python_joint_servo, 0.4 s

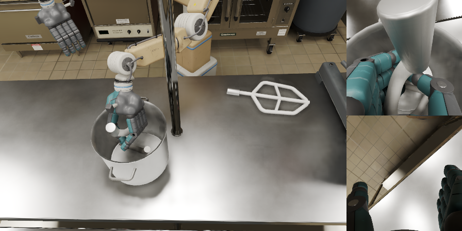R joints 55 15 62 18 -114 -81, 660 -242 217, 0 0 -100, 0 100 0, 156, tips 0 -96 181, 43 93 184, 14 93 184, -14 93 184, -43 93 184. L joints 53 22 48 -2 -75 126, 785 428 188, 42 36 -83, 58 -81 -6, 0, tips 0 13 178, 43 -9 183, 14 -9 183, -14 -9 183, -43 -9 183. Torso joints 691. Camera 945 904 918, -38 -47 -80, -73 69 -6
right.servo_j([0.953, 0.270, 1.079, 0.309, -1.998, -1.412])
right.gripper.move(0.156)
right.move_thumb(0.000, -0.096, 0.181)
right.move_index(0.043, 0.093, 0.184)
right.move_middle(0.014, 0.093, 0.184)
right.move_ring(-0.014, 0.093, 0.184)
right.move_little(-0.043, 0.093, 0.184)
left.servo_j([0.923, 0.379, 0.838, -0.030, -1.313, 2.193])
left.gripper.move(0.000)
left.move_thumb(0.000, 0.013, 0.178)
left.move_index(0.043, -0.009, 0.183)
left.move_middle(0.014, -0.009, 0.183)
left.move_ring(-0.014, -0.009, 0.183)
left.move_little(-0.043, -0.009, 0.183)
torso.move(0.691)

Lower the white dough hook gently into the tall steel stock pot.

right.servo_j([0.957, 0.270, 1.073, 0.309, -1.997, -1.413])
left.servo_j([0.948, 0.348, 0.733, -0.194, -1.239, 2.439])
left.move_thumb(0.000, -0.008, 0.167)
left.move_index(0.043, 0.002, 0.179)
left.move_middle(0.014, 0.001, 0.179)
left.move_ring(-0.014, 0.001, 0.179)
left.move_little(-0.043, 0.002, 0.179)
